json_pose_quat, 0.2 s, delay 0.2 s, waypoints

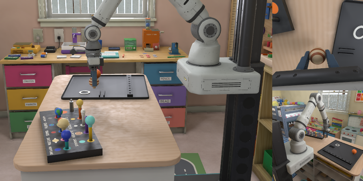R 577 48 111, 0 0 -100, 12 -99 0, 44. Base. Camera 527 1598 553, -9 -95 -30, -100 9 1
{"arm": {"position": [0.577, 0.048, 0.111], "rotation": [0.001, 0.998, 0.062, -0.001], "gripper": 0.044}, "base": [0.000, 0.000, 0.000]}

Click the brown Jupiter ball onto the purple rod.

{"arm": {"position": [0.586, 0.148, 0.121], "rotation": [0.001, 0.998, 0.061, 0.001], "gripper": 0.034}}
